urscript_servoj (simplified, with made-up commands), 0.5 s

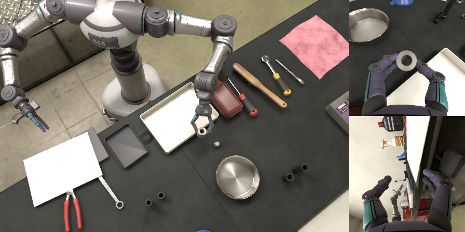R joints 56 58 110 84 -10 -32 78, 451 -169 49, 56 82 -11, -6 -9 -99, 50, tips 0 -31 96, 8 30 97, -8 31 97. L joints 92 98 89 112 66 44 -60, 367 412 91, 78 9 -61, 10 -99 -2, 22, tips 0 17 95, 8 -17 97, -8 -17 96. Torso joints 171. Camera 651 369 965, -34 -7 -94, -19 98 0
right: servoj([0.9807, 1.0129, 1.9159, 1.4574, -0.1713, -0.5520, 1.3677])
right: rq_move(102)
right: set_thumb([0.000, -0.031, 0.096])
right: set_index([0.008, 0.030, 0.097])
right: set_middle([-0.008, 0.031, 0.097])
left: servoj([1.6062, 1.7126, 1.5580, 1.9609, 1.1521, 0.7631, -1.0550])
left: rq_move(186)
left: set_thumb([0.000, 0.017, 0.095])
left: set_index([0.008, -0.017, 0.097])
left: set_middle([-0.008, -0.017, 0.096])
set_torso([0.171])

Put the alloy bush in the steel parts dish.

left: servoj([1.6155, 1.4370, 1.5179, 1.5306, 0.8896, 0.8005, -0.7170])
left: rq_move(231)
left: set_thumb([0.000, -0.001, 0.087])
left: set_index([0.008, 0.000, 0.091])
left: set_middle([-0.008, -0.002, 0.092])
